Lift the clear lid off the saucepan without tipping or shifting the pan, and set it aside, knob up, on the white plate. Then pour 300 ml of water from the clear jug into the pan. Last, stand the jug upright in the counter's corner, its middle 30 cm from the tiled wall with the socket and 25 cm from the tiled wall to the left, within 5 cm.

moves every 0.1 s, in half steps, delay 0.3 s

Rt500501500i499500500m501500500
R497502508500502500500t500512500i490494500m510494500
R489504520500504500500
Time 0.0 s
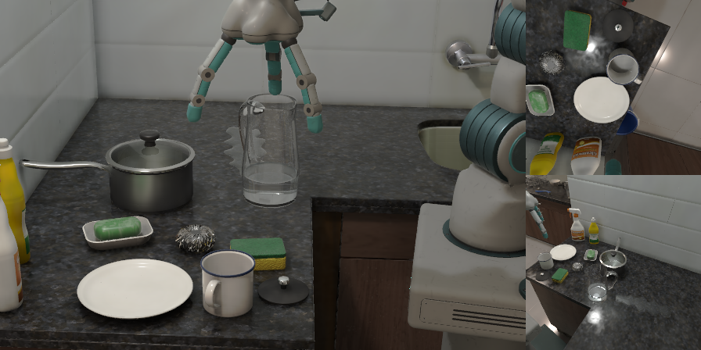C524 R499614569500600500479500402185t500394679i591553679m409553679e603545594

R479508537500508500500t500510499i491495499m509495499
R467512555500512500500t500507499i491495499m509495499
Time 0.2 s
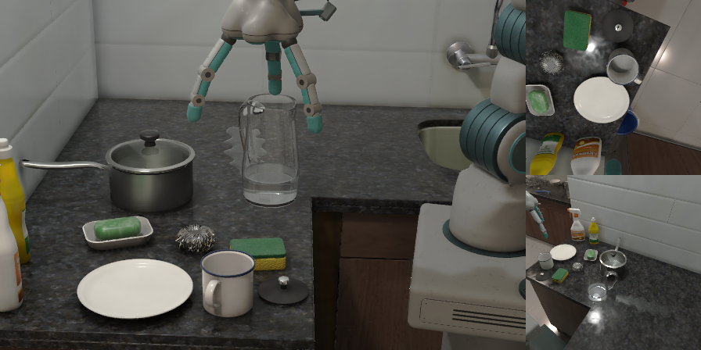C524 R499614570500600500478500402185t500398679i588551679m412551679e603545594

R458516570500516500500t500506500i490494500m510494500
R452520581500518500500t500506500i490494500m510494500
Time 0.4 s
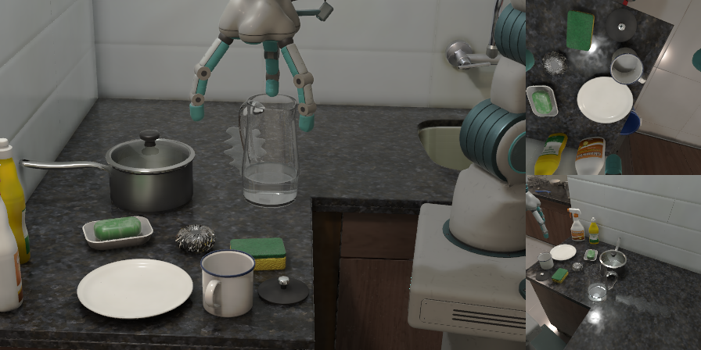C524 R497615573500600500476500403167t500406679i581547679m419547679e602545594

R450522587501518502500t500506500i489494500m511494500
R450522587503518501500t500507500i490494500m510494500
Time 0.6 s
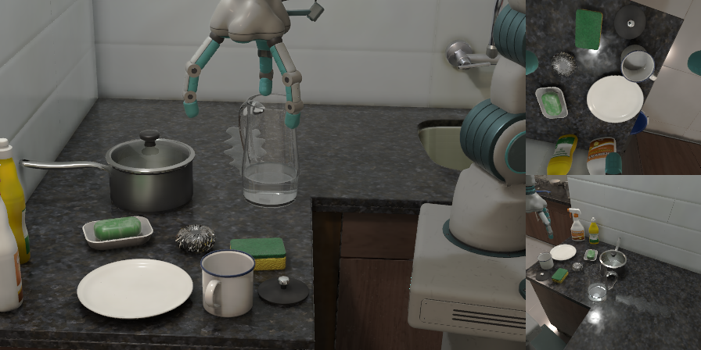C524 R492616581500600499470500405155t500411679i575543679m425543679e598546593

R449520585503518501500t500508500i490494500m510494500
R450520587503518501500t500508500i489494500m510494500
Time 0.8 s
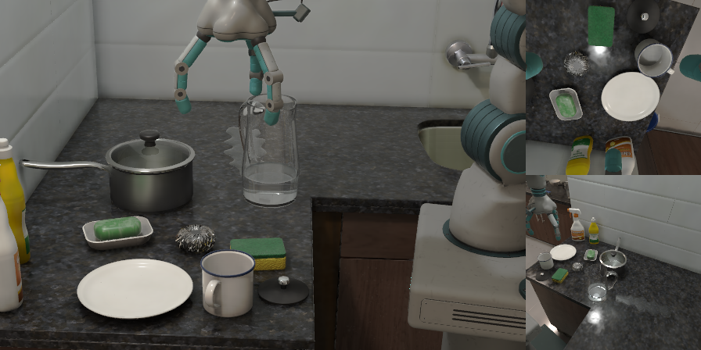C524 R487619591500600499463499407144t500415679i569540679m431540679e594546592

R450518587501520502500t500509500i490494500m510494500
R449520585501520502500t500509500i496497500m504497500
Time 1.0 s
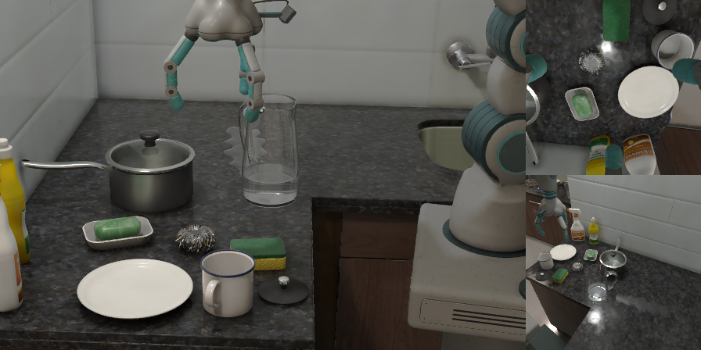C524 R481621600500600499457500410131t500419679i563536679m437536679e588547593

R450520587503518501500t500509500i496497500m504497500
R450520587503518501500t500509500m503498500
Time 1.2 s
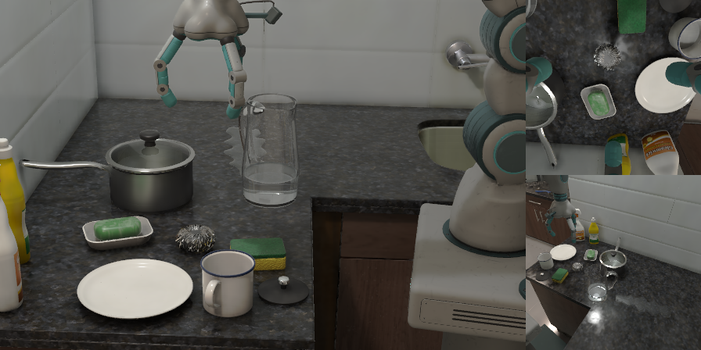C524 R475623610500600499450499413118t500425679i556533679m443533679e581548594

R449520585501518502500t500499500i499500500m501500500
R449524585500518500500t500504500i493496499m507496499
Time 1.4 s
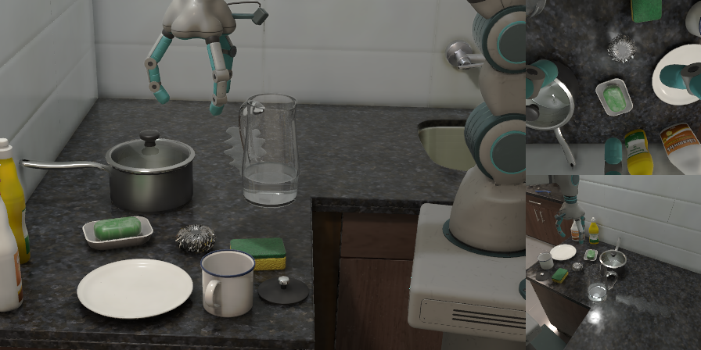C524 R470626619500600500444500417111t500430679i555531679m445531679e574550596

R451528584502518499500t500505500i499500500m501500500
R453532583503516501500t500505500
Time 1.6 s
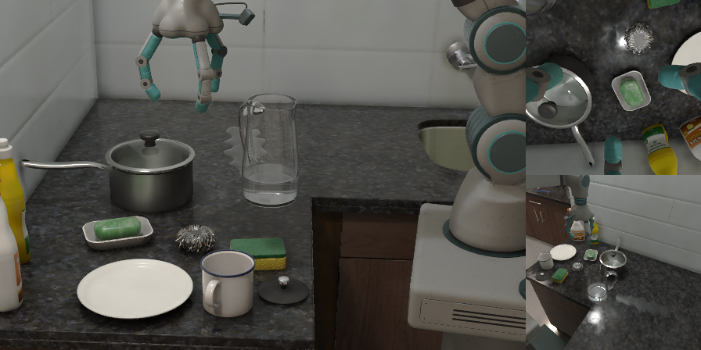C524 R464628629500600499439500421106t500434679i553530679m447530679e567553599

R454538581502512504500t500501500i501501500m499501500
R455548578501508502500t500502500i501501500m499501500
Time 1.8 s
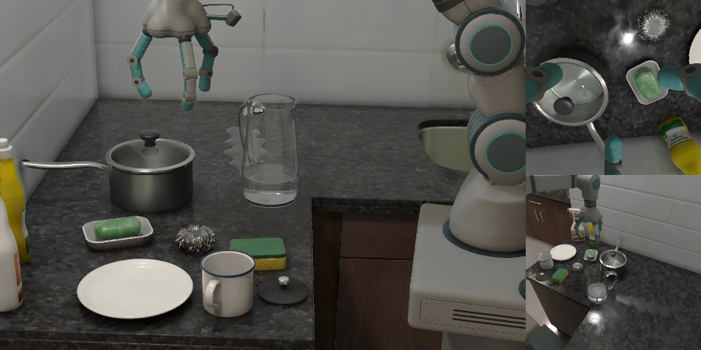C524 R459631638501600499433500426100t500436679i550529678m450529678e559557602

R458552570501506502500
R464552559
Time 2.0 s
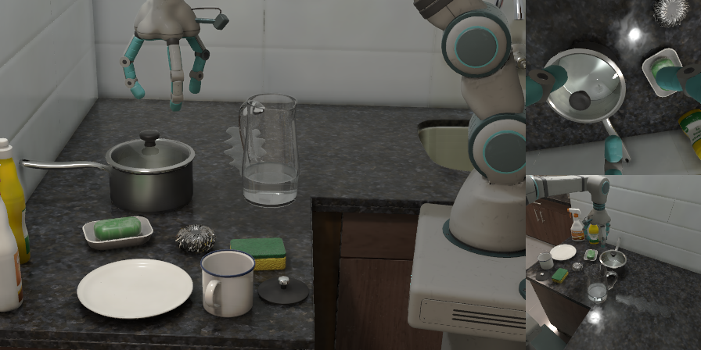C524 R454635647500600499430500429101t500438679i551530679m449530679e552561606

R473542544503502501500
R482532529t500501500
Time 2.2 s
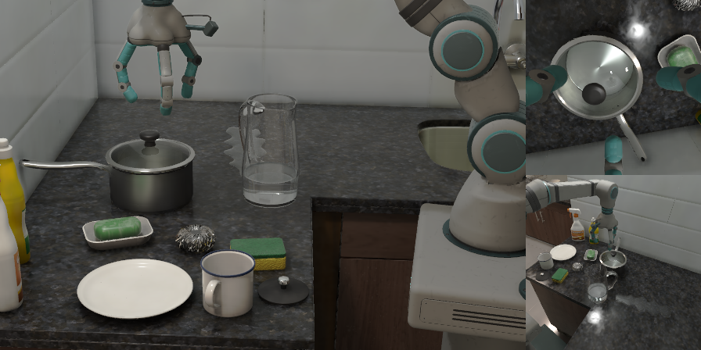C524 R449641655501600499428500431101t500439679i551530679m449530679e545567610

R490516517
R496506506
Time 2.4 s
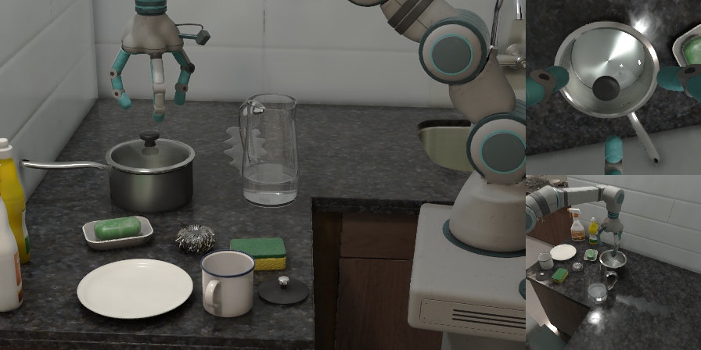C524 R446646661501600500427500431100t500439679i552530679m448530679e541571613

hold
hold
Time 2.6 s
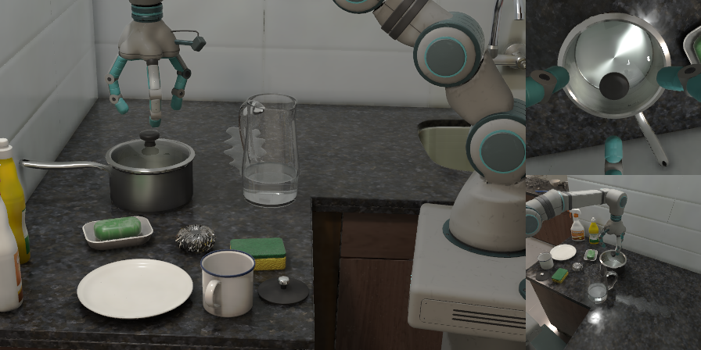C524 R445648663501600500427500431100t500440679i552530679m448530679e540573614

hold
hold
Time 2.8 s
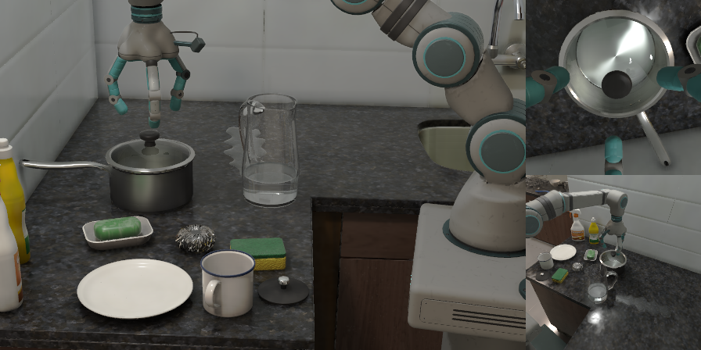C524 R444649663500600500427500431100t500440679i552530679m448530679e540573614

R499514498t500507500i494496500m506496500
R498530494t500512500i490494500m510494500
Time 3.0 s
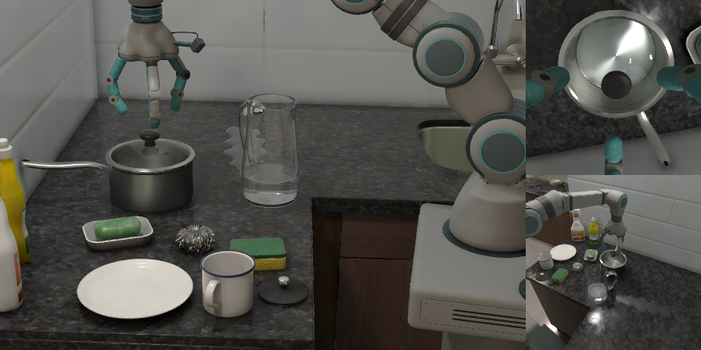C524 R445648663500600500427500431100t500440679i552530679m448530679e540573614

R499546492t500512500i490494500m510494500
R499548494t500512500i490494500m510494500
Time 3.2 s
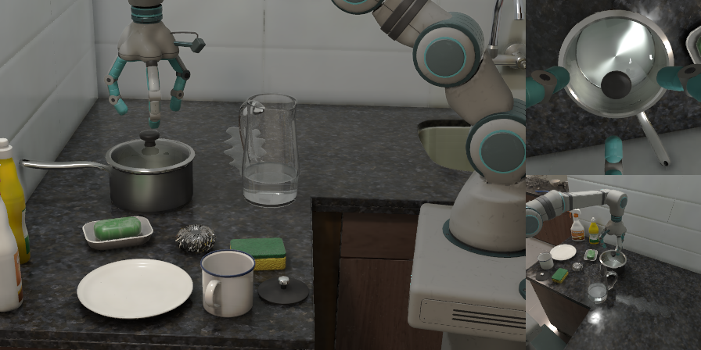C524 R444650663500600500427500431098t500441679i551530679m449530679e540573614

R498540496t500512500i490494500m510494500
R497524499t500507500i494496500m506496500
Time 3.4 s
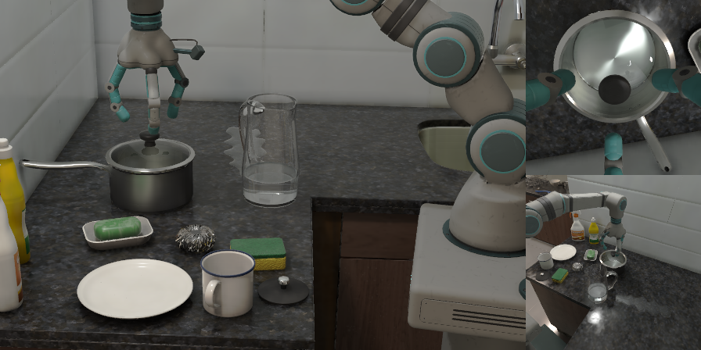C524 R444654662500600500427500431081t500450679i544525679m456525679e539574614

R500512500t500504499i495497499m505497499
Rt500503500i496498500m504498500
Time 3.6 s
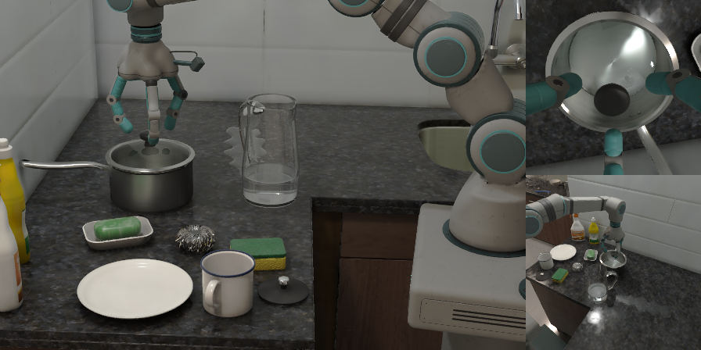C524 R444659661500600500427500431068t500457679i538522679m462522679e539574614

Rt500504499i495497499m505497499
Rt500509497i489494496m511494496
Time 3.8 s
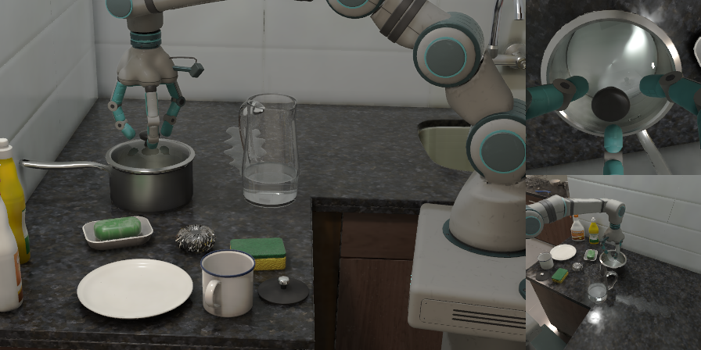C524 R444661661500600500427500431061t500461679i535520679m465520679e539575614

Rt500501500i499499500m501499500
Rt500502501i499499501m501499501
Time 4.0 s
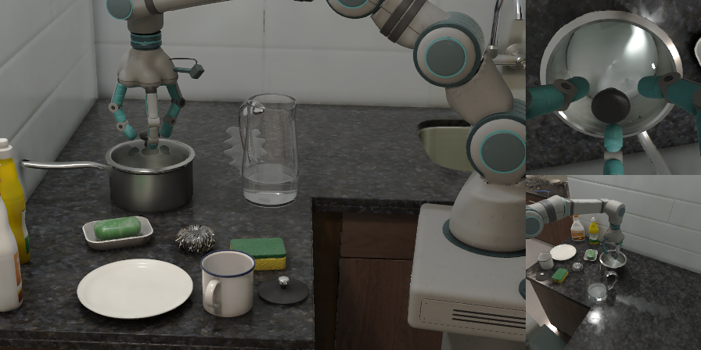C524 R444661661500600500427500431055t500463679i532519678m467519678e539575614

Rt500500502i501500503m500500503
Rt500503501i498499501m502499501
